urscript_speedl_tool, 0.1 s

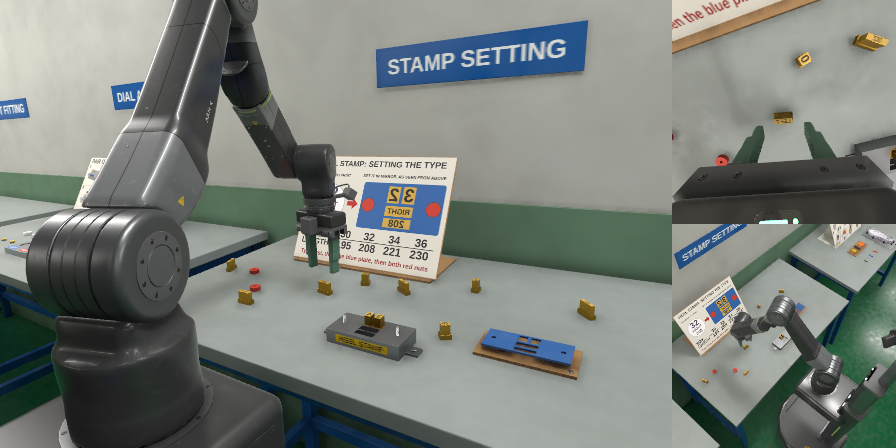R -45 323 929, 0 100 0, 71 0 -70, 57. Base. Camera 392, -1 24 97, 100 5 0

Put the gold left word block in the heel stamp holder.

speedl(in_tool([0.000, 0.000, 0.000, 0.00, 0.00, 0.00]), a=5)
rq_move(123)
set_base([0.000, 0.000, 0.00])
